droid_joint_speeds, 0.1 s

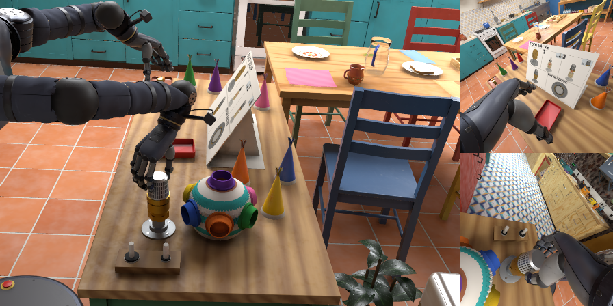R joints 92 -2 -108 59 -79 113 -1, 532 -44 953, 0 0 -100, -50 -87 0, 52, tips 15 13 125, 22 79 125, 4 80 126, -12 80 122, -28 83 109. L joints 80 66 -64 136 56 -115 129, 459 312 1100, 34 -14 -93, -38 -93 0, 96, tips 15 12 123, 21 -106 124, 4 -106 125, -13 -107 122, -28 -104 102. Torso joints 714. Base. Camera 742 -1024 1615, -3 87 -50, 99 8 7

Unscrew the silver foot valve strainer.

[-0.13, 0.06, 0.14, -0.64, 0.86, -0.05, 1.53, 0.47, 0.000, 0.000, 0.000, 0.000, 0.000, 0.000, 0.000, 0.000, 0.000, 0.000, 0.000, 0.000, 0.000, 0.000, 0.000, 0.00, 0.02, 0.00, 0.01, 0.00, 0.01, 0.00, 0.00, 0.000, 0.000, 0.000, 0.000, 0.000, 0.000, 0.000, 0.000, 0.000, 0.000, 0.000, 0.000, 0.000, 0.000, 0.000, 0.000, 0.000, 0.000, 0.00]
